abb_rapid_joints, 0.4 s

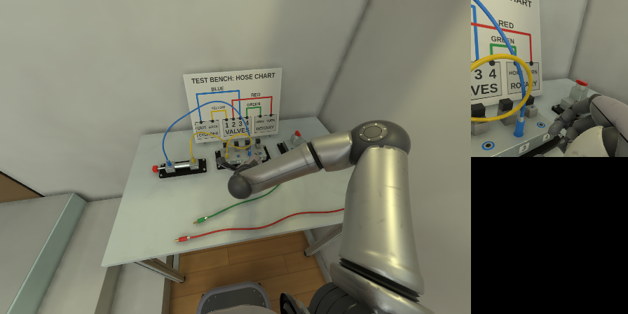R joints 116 32 45 124 36 88 -4, 529 -116 98, 65 14 -74, 45 -86 23, 14, tips 14 20 90, 14 59 91, 5 36 62, -9 34 55. Torso joints 760. Base. Camera 129 -13 581, 66 -10 -74, -15 -99 0
MoveAbsJ [116.1,32.4,44.8,124.2,35.7,87.6,-4.3], vmax, fine, tool0;
g_MoveTo 14.4;
Set_thumb [14.1,20.5,90.2];
Set_index [14.1,58.6,91.3];
Set_middle [4.8,36.3,62.0];
Set_ring [-8.5,33.9,55.2];
Set_torso [759.7];
Set_base [0.0,0.0,0.0];

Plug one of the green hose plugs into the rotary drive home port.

MoveAbsJ [132.7,45.9,30.4,131.1,32.2,73.3,-30.6], vmax, fine, tool0;
g_MoveTo 14.9;
Set_thumb [14.8,20.3,89.6];
Set_index [14.1,59.2,91.3];
Set_middle [4.8,36.7,61.6];
Set_ring [-8.5,33.8,55.3];
Set_base [0.1,-0.1,0.0];
